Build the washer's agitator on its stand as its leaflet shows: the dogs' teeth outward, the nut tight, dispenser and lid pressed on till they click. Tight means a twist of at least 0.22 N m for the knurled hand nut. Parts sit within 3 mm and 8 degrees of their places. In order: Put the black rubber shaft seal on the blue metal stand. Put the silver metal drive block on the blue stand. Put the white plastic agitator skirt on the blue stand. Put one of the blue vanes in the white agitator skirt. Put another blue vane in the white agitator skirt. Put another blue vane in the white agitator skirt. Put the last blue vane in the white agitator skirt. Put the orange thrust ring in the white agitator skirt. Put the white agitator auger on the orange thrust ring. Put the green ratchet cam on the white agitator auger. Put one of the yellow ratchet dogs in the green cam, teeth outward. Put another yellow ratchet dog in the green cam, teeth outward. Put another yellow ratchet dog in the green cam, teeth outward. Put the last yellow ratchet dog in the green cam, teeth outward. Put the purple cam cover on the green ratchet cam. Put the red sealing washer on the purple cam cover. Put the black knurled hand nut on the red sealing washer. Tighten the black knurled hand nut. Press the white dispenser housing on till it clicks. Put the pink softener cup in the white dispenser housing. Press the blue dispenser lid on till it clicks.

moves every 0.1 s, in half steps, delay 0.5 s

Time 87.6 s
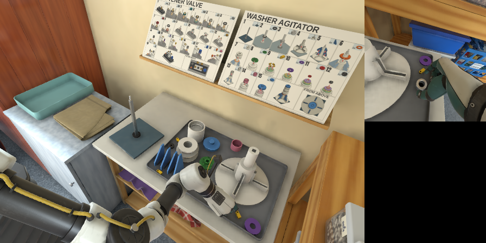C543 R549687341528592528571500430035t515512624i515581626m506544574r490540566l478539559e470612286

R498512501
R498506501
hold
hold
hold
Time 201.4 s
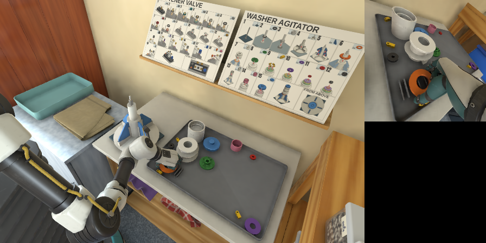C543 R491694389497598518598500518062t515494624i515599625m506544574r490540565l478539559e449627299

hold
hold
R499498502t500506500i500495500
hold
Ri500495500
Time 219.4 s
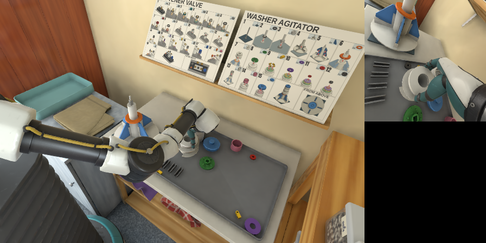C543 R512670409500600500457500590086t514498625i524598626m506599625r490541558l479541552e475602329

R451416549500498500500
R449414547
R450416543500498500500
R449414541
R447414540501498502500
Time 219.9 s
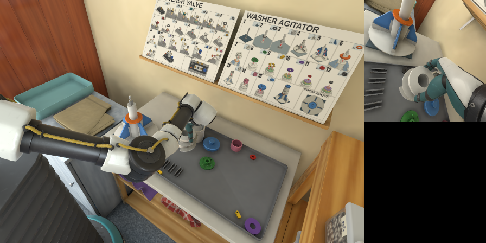C543 R508663414500600500457500590086t515498625i524598626m506599625r490542556l478542551e476600328

R444414536
R441414535500498500500
R440416531
R435416528500498500500
R434420525
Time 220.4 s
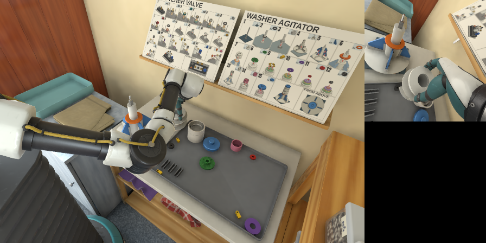C543 R496641427501600500456500590086t515498625i524598626m506599625r490542556l478542551e476599333

R427422522500498500500
R422430518500498500500
R411444508500498500500
R404462498502496499500
R405494485
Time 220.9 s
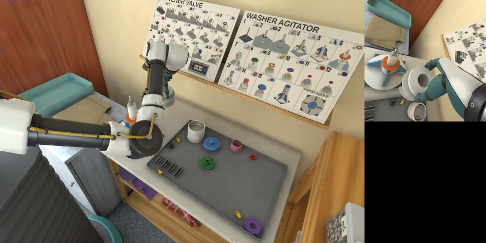C543 R480619436500600500454500589086t515498625i524598626m506599625r490542556l478542551e472601344

R412524475
R440554479
R472570487
R492564494
R498548499
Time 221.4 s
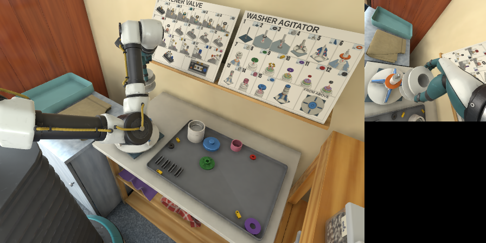C543 R459604440501600501452500588086t515498625i524598626m506599625r490542556l478542551e463605358

R498522501
R496504499
hold
hold
R499502498
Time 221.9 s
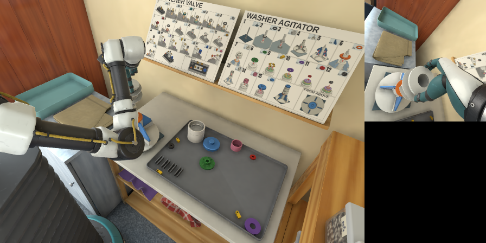C543 R446618436500600501452499588086t515498625i524598626m506599625r490542556l478542551e458616351

R501506498
R501510498
R499510498501500502500
R498508499
R496506499
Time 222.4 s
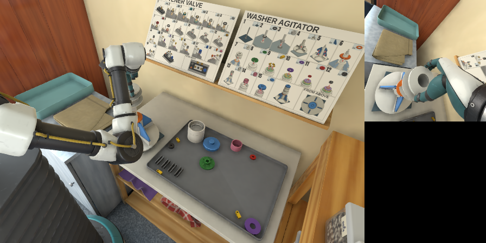C543 R446621436500600501452499588086t515498625i524598626m506599625r490542556l478542551e457618350

R496508499t503548495i497472501m501475498r500501499
R498510499
hold
R498498499
hold
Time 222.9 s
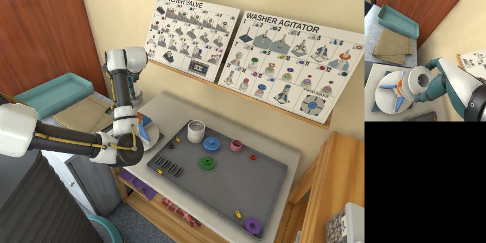C543 R446625436499600501452499588086t515498625i524598626m506599625r490542556l478542551e458618348

hold
R498522499
R498550499
R498562499
R498556499
R497540497
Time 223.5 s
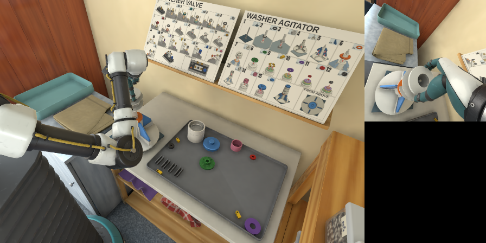C543 R446627436499600501452499588086t515498625i524598626m507599625r490543556l478542551e457619347

R497526497499500498500
R499514498
R499506498
hold
hold
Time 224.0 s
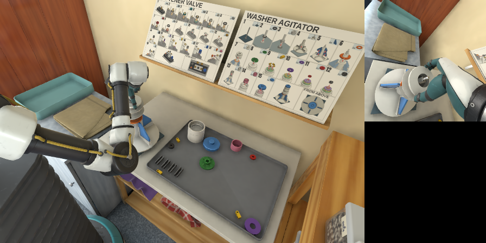C543 R446638436499600501452499588086t515498625i524598626m507599625r490543556l478542551e453624343

R499498498t501537498i498479501m500481499
Rt500512501i499493501m500493500
Rt500499500i500501500m500501500
Rt500497500i500503500m500503500
Rt500496499m500505500
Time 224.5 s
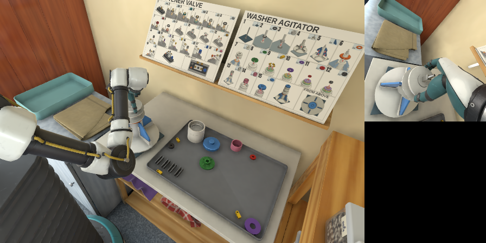C543 R446644436500600501452499588086t515498625i524599625m507599625r490543556l478542551e451626342

Rt500494499i499503500m500505500r500498504l501498502
Rt500494499i499504499r500499504l501497503
Rr500498507l500498505
Ri500501500
Rr500500504l500500503
R496494499r500500502
R498486499r500500502l501500502
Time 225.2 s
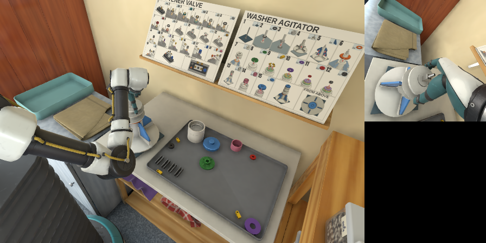C543 R446644436500600501452499588096t516491624i524604625m507605625r490542558l479541552e451626342

R498472499r500500502
R498450501r500500502l500500502
R498432501
R498426499l500500501
R498430499
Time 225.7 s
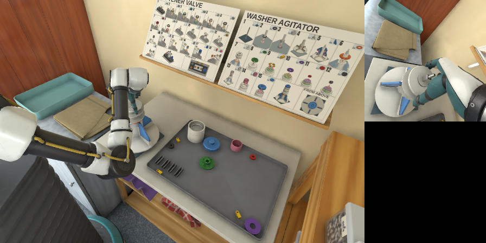C543 R446644436500600501452499588096t516489623i524606624m507606625r490541564l478539557e451626342

R498456499
R498482499
hold
hold
hold
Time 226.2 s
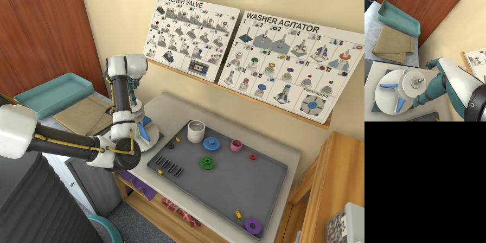C543 R446629436500600501452499588096t516489623i524606624m507606625r490541566l478539559e455621346

hold
R496498499
hold
R496498501
hold
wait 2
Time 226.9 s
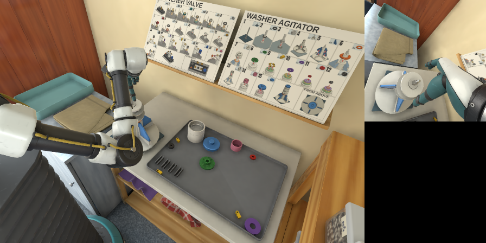C543 R446626436500600501452499588096t516489623i524606624m507606625r490541566l479539559e457619348

R520508497500506500500t499505501i500494501m500495500
R546522493500514500500
R572538488500522500500m500495500
R585546485500526500500t500505501i500498500m500499500
R590552479500528500500t501500500i501500500m500498500
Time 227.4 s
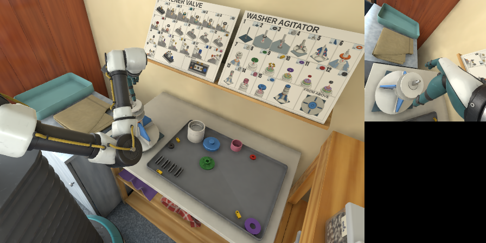C543 R446626436500600501452499588096t516489623i524606624m507606625r490541566l479539559e456619348

R587554476502530499500i500501500m500499500
R586556472502530499500t500498500i500501500
R585556470500528500500
R586556468500528500500
R583556464499530498500
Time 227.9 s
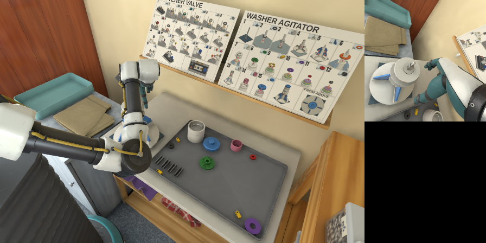C543 R463635434500600500467500595090t515495625i523599625m507601625r490541566l479539559e465614338

R582558460499530498500
R582558459500530500500
R580556459500530500500
R579558455499530498500
R578558453499528498500
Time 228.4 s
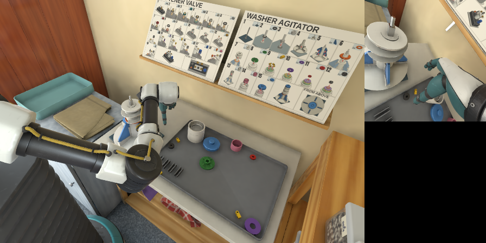C543 R487651426499600500494499600092t515493625i524600625m507600625r490541566l479539559e474605323

R576556452499528498500
R577554449499530498500
R575554450499530498500
R571550449500528500500
R562544454500524500500
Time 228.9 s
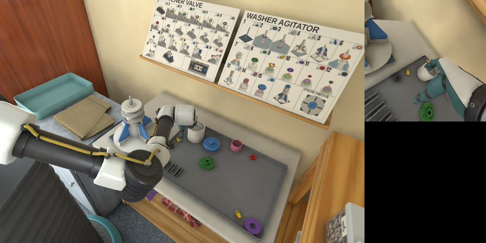C543 R509668414499600500522500598092t515494625i524600625m507600625r490541566l479539559e475602317

R549534461499520498500
R534524472499514498500
R515508486499508498500
R503498495
hold
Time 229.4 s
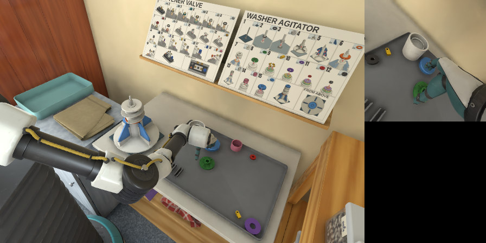C543 R530683401499600500546500589092t515494625i524600625m507600625r490541566l479539559e472608318

hold
hold
hold
hold
R496494501
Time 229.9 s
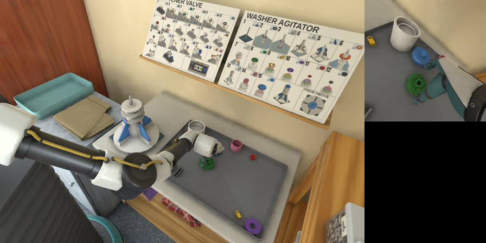C543 R537687396500600500554500584092t515494625i524600625m507600625r490541566l479539559e470610322

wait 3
R495516497
R495536497
R493538498
R496526499
R496516499
R494508500
R496500499
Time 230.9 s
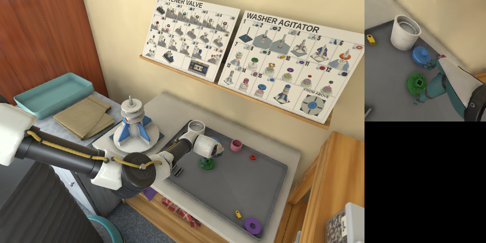C543 R536690395499600500554500584092t515494625i524600625m507600625r490541566l479539559e470611323

hold
hold
Rt500503500i500495500m500495500
hold
Rt500503499i500495500m500494500
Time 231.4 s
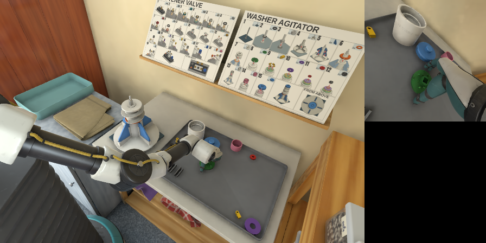C543 R536697396500600500554500584092t515494625i524600625m507600625r490541566l479539559e466615329

Rt500503499i500495500m500494500
Rt500503500i500495500
Rt500506500i500495500m500494500
Rt500506500i500495500m500494501
Ri500495500
Rt500505500i500495500m500495501
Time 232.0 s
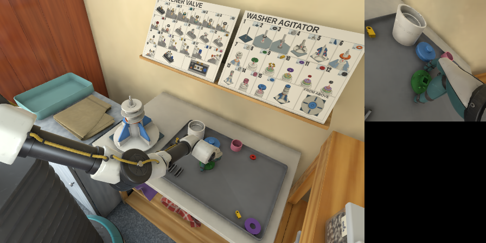C543 R536697396500600500554500584083t515497624i524595625m507596625r490541566l479539559e466615329

Rt500500501i500501500m500495500
Ri500501500m500495500
Rm500495500
Rt500504500i500498500m500499500
Rt500509500i500496500m500497500r500500498l500500498
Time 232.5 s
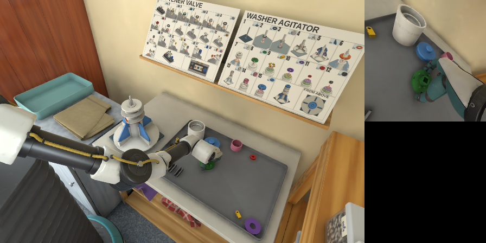C543 R536697396500600500554500584071t515503624i524588625m507590625r490541566l479539559e466615329

Rt500512500i500494500m500496500r500500497l501500497
R496494499500502500500t500510500
R496488499m499495500r500500497l501501497
R498482499t501509500r500500497
R498476499l500500498
R498470499r500500497l500500498
R496468499
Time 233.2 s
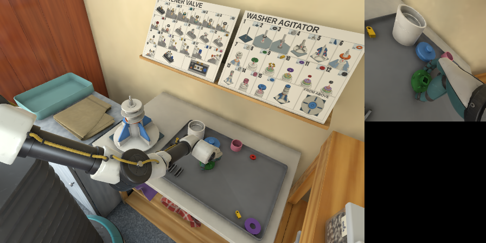C543 R536697396500600500554500584069t515504625i524588625m507588625r490541565l479539558e466615329

R496462499m500495499r500500497l500501498
R496460499
R496472499
Rt500510500i499495500r499501498l500501499
hold
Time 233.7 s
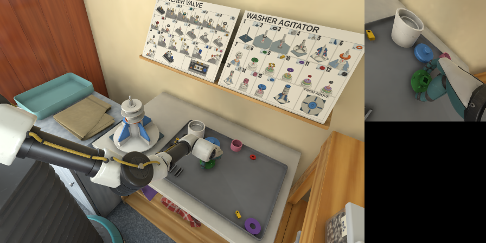C543 R536693395500600500555500584069t515504625i524588625m506588625r490540561l479540554e468614325

hold
R478484512r500502499l500501499
R458472526
R438456540500502500500
R427446549
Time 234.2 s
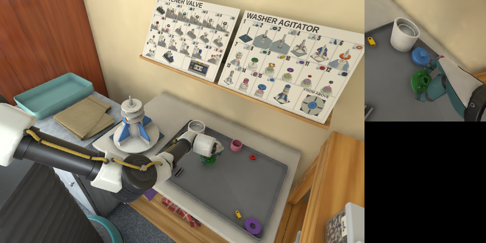C543 R536687395500600500555500584069t515504625i524587625m506588625r490541557l478541552e471610320

R421440551500504500500
R422438549
R424432548498502501500
R424430548498502501500
R424428546501504502500
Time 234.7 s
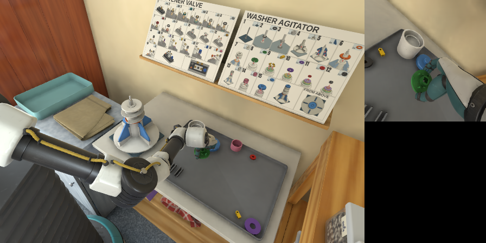C543 R527680402500600500555500583069t515504625i523587625m506588625r490543556l478542551e471609317

R424430542
R426428541500502500500
R426426541
R424426540498502501500
R425428537498504501500t499510500m501496500
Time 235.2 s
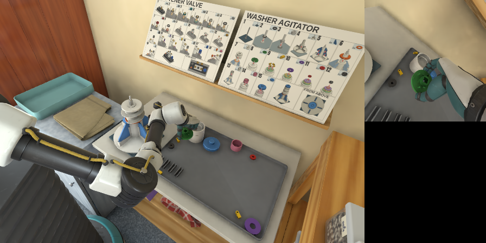C543 R509665414500600500558500582068t515504625i523587625m506588625r490543556l478542551e472608316

R423428536
R422428534500502500500
R419430531500502500500
R415432530500502500500
R409438525498502501500
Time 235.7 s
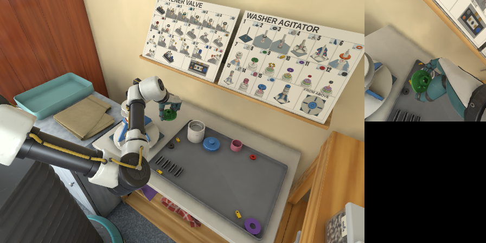C543 R487644426500600500560500580068t515504625i523587625m506588625r490543556l478542551e465616327

R406446520498504501500
R407470509
R415494499
R440516494500502500500t502509500
R471528493
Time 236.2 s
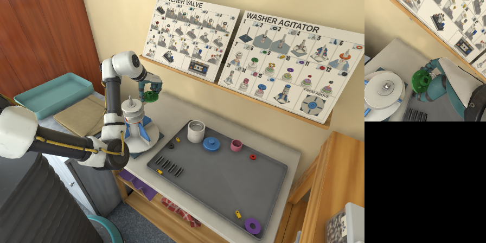C543 R466626435500600500562500578069t514504625i524587625m507588625r490543556l478542551e445627350

R493522496
hold
hold
hold
R495502497
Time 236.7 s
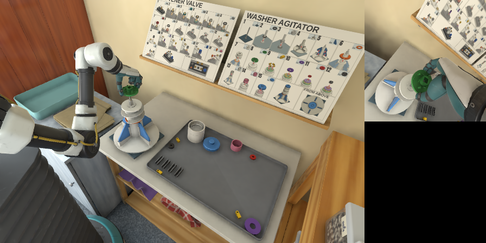C543 R446624436500600500564500577069t514504625i524587625m507588625r490543556l478542551e417631364

R495508497
R497514497
R498520499
R498522499
R498520499
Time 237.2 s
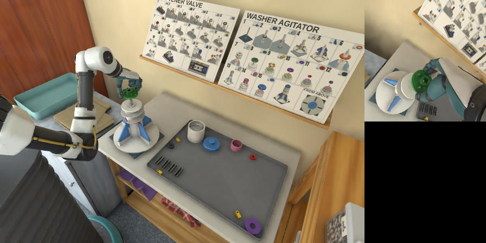C543 R446626436499600500564501577069t515504624i524587625m507588625r490543556l478542551e415633362

R497516497
R498510499
R498506499
R498506499
R498506499
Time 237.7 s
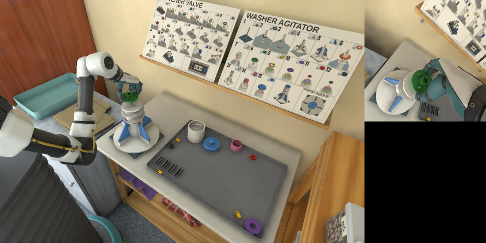C543 R445631436499600500564501577069t515504624i524587625m507588625r490543556l478542551e415634359

R498504499
hold
hold
hold
Rt499509500
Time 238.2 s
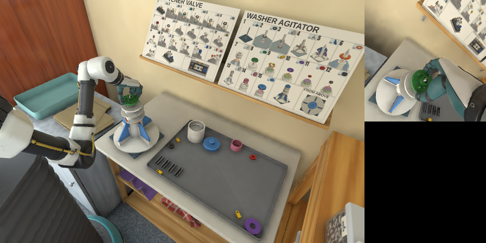C543 R445635436499600500564501577069t515504624i524587625m507588625r490543556l478542551e414636357

hold
R499498496
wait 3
R497508497
R497518497
R499518496
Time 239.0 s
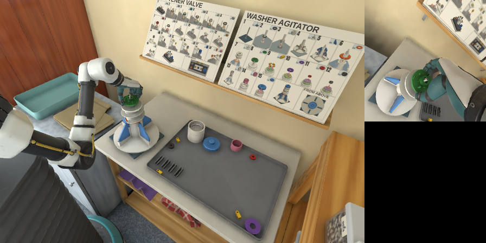C543 R445636436499600500564500577069t515504624i524588625m507588625r490543556l478542551e414636356

R499514496
R497508497
hold
hold
R499498496
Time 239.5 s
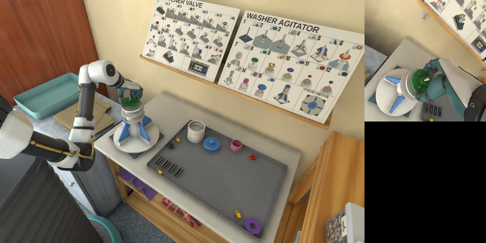C543 R445639436499600500564501577069t515505624i524588625m507588625r490543556l478542551e414637355

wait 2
Rt499507500i500495500
Rt500502500i500498500m500499500
Rt500499500i500501500m500501500
R497498497t500497500i500503500m500503500
Rt500495500i499505500m500505500
Rt499494500i499508500m500508500r500498504l500498503
Rm499508500r500499504l500499503
Ri500503500m499506500r500498507l501498506
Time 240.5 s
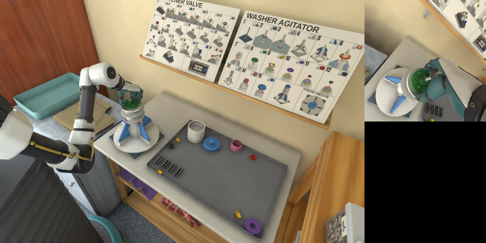C543 R445641436499600500564500577069t516504624i524588625m507588625r490543556l478542551e414637353

R498494501m499501500l501499502
R498484501i500499500m500498500r500500504l501498504
R498468499r500500502
R498434499r500500502l500500503
R498410499l500500502
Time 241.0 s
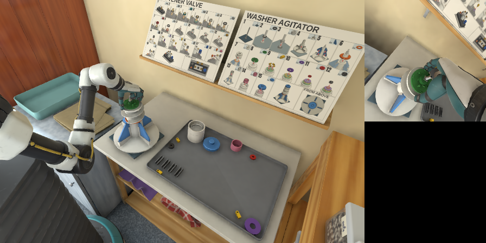C543 R445641435499600500564500577082t515499624i524596625m507595625r490542558l478541552e414638353

R498432499r500500501
R498474499r500500501
hold
hold
Rm500499500
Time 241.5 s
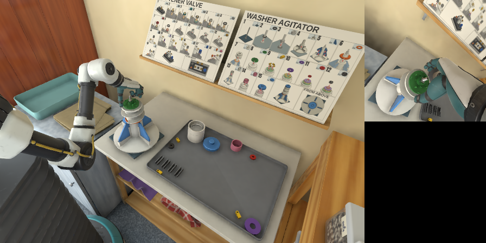C543 R445634436499600500564500577084t515497624i524596625m506596625r490541565l479539558e415636357

R498496499t500498500i498503500m499486498
Rt500494500i495506500m498460482
Rt500492499i493508499m499454463
Rt501493499i494506499m501464453
Rt500496499
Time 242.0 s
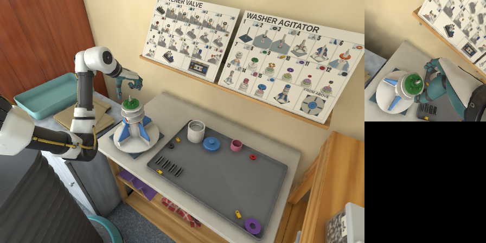C543 R445626436499600500564501577084t515497624i524596625m506596625r490541566l478539559e415633362

hold
hold
Rm500500499
R502502493502504499500t500512501i499488501
R512514484501512498500
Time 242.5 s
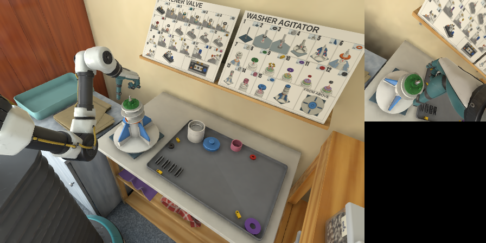C543 R445626436499600500564501577072t515489623i516605624m506546583r490541566l478539559e415633362

R522528473499522498500t500515501i499487500
R530540465500530500500t500512500i500490500
R534546457500534500500t500513500i500489500
R537548454500536500500t500513500i500488500
R535548455500536500500t500512500i500489500
R533548454500536500500t500501500i500498500
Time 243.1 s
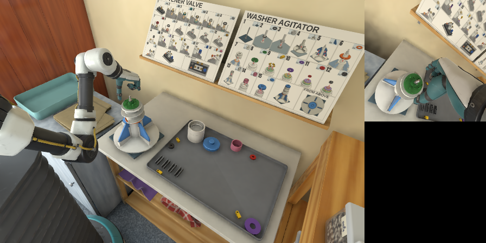C543 R447628434500600500567500574057t515497624i515594626m506544575r490541566l478539559e416634360

R533550454499538498500t501505499i501494499m500500498r500500499l501501499
R531550454499538498500t500502500i500497500m500500499r500499500l501500500
R529548455500536500500
R528548453500536500500t500499500i500501500m500500501r500500501l500500501
R530550452500536500500t500504499i500495499m501500500r500500499l500500499
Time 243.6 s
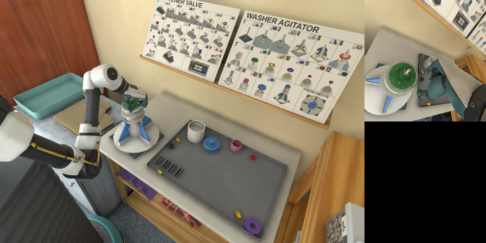C543 R456640424500600500586500550031t515515624i515578625m506544575r490541566l478539559e422638347

R528550453500534500500t500502500i500499500m500500501r500501500l500500501
R526550451498536499500t500504500i500496500m500500499l500500499
R524550452498536499500t500507499i501493499m500500497r500501498l500501498
R526550451500536500500t500500501i500501500m500500501r500499500l500501500
R524550452500536500500m500500502r500500501l500500501
